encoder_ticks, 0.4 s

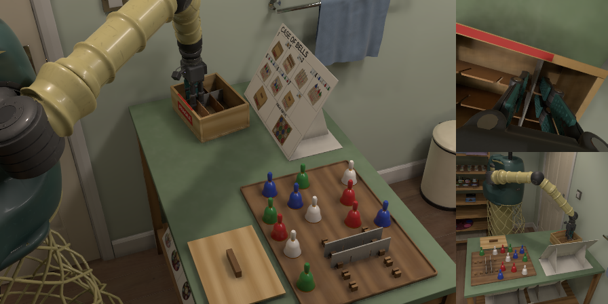R joints 106 -15 31 68 -37 -45 65, 804 197 60, 0 1 -100, 25 97 1, 24. Torso joints 737. Base. Camera -190 -1130 1125, 51 59 -62, 74 -67 -4
3250,1880,2396,2821,1628,1536,2792,24,737,0,0,2048

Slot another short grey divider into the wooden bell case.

3290,1891,2414,2845,1635,1517,2792,24,737,0,0,2048
